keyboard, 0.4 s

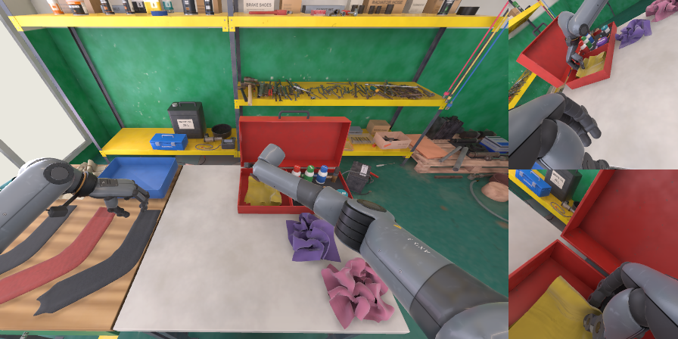R 46 609 604, 0 100 -9, 1 9 100, 0, tips 18 44 120, 24 58 124, 6 53 123, -14 43 56. L -372 487 352, -1 100 0, -83 -1 -56, 28, tips 17 -24 123, 26 -69 124, 6 -69 124, -13 -40 66. Base. Head 0 42. Camera 1462, 0 67 74, 100 0 0

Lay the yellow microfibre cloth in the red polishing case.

R> z8 thumb -4 -37 15 index 1 23 7 middle 0 25 9 ring 0 -2 8 L> x1
